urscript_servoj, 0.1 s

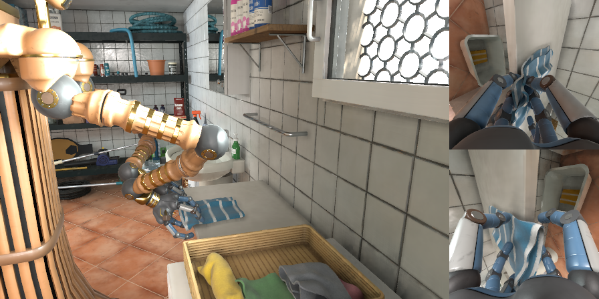R joints 14 75 -145 129 5 -105 8, 489 -68 -2, 80 -4 -60, -39 73 -56, 84, tips 0 -52 179, 52 0 179, 0 52 179, -52 0 179. L joints 42 59 -141 134 -19 -100 -29, 484 70 28, 81 -4 -58, 45 69 57, 6, tips 0 11 179, 17 -3 181, 7 -14 182, -10 1 180. Torso joints 358. Base. Camera 253 -1242 611, 29 92 -25, 95 -30 -1
servoj([0.2431, 1.3117, -2.5368, 2.2484, 0.0899, -1.8322, 0.1347]) # right
rq_move(145) # right
set_thumb([0.000, -0.052, 0.179]) # right
set_index([0.052, 0.000, 0.179]) # right
set_middle([0.000, 0.052, 0.179]) # right
set_ring([-0.052, 0.000, 0.179]) # right
servoj([0.7412, 1.0324, -2.4532, 2.3358, -0.3258, -1.7394, -0.5069]) # left
rq_move(247) # left
set_thumb([0.000, 0.011, 0.179]) # left
set_index([0.017, -0.003, 0.181]) # left
set_middle([0.007, -0.014, 0.182]) # left
set_ring([-0.010, 0.001, 0.180]) # left
set_torso([0.358])
set_base([0.000, 0.000, 0.0000])

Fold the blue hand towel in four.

servoj([0.2437, 1.3122, -2.5372, 2.2503, 0.0896, -1.8328, 0.1348]) # right
rq_move(155) # right
set_thumb([0.000, -0.047, 0.179]) # right
set_index([0.047, 0.000, 0.179]) # right
set_middle([0.000, 0.047, 0.179]) # right
set_ring([-0.047, 0.000, 0.179]) # right
rq_move(255) # left
set_thumb([0.000, 0.003, 0.175]) # left
set_index([0.001, 0.000, 0.173]) # left
set_middle([0.000, 0.003, 0.173]) # left
set_ring([0.004, 0.000, 0.173]) # left
set_base([0.000, 0.000, -0.0003])
